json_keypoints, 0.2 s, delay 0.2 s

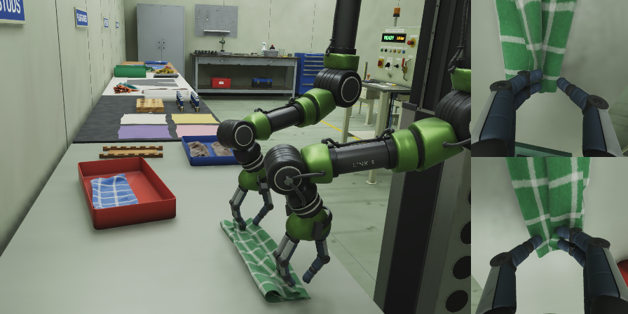R 346 -115 853, 11 0 -99, 99 6 11, 22, tips 0 -20 145, 12 19 146, -12 19 146. L 314 156 853, 10 1 -99, -99 -5 -10, 22, tips 0 20 146, 12 -19 146, -12 -19 147. Base. Camera 618 836 1316, -22 -93 -29, -97 22 4
{"right": {"points": [332.6, -114.5, 972.2, 325.1, -115.9, 850.6, 366.8, -113.5, 855.3], "thumb": [0.0, -19.8, 145.2], "index": [11.5, 19.5, 146.3], "middle": [-11.5, 19.3, 146.4]}, "left": {"points": [301.3, 155.6, 972.7, 293.1, 155.2, 851.2, 334.4, 157.4, 855.5], "thumb": [0.0, 19.8, 145.6], "index": [11.5, -18.7, 146.5], "middle": [-11.5, -19.2, 146.6]}, "base": [0.0, 0.0, 0.000]}

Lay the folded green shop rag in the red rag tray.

{"right": {"points": [309.7, -116.4, 972.4, 302.4, -117.8, 850.8, 344.6, -115.5, 855.6], "thumb": [0.0, -19.7, 145.2], "index": [11.5, 19.6, 146.4], "middle": [-11.5, 19.6, 146.5]}, "left": {"points": [283.4, 155.6, 973.4, 276.0, 155.3, 851.8, 317.6, 157.5, 856.5], "thumb": [0.0, 19.7, 145.6], "index": [11.5, -18.6, 146.5], "middle": [-11.5, -19.6, 147.1]}, "base": [0.0, -0.1, 0.000]}
